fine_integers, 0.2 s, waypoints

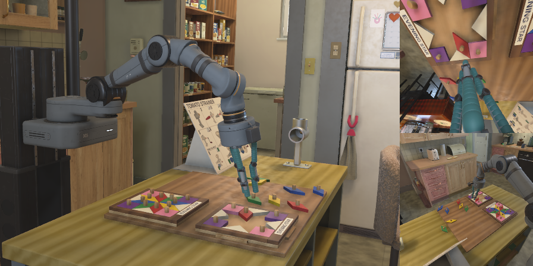R 740 -38 901, 19 13 -97, -83 -51 -23, 21. Base. Camera 1115 -1156 1256, -42 89 -17, 90 43 3
73981,-3796,90141,-25578,14248,-1474,2110,0,0,0

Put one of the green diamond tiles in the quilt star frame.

72975,1094,90141,-26237,12444,-1350,2109,2,12,0
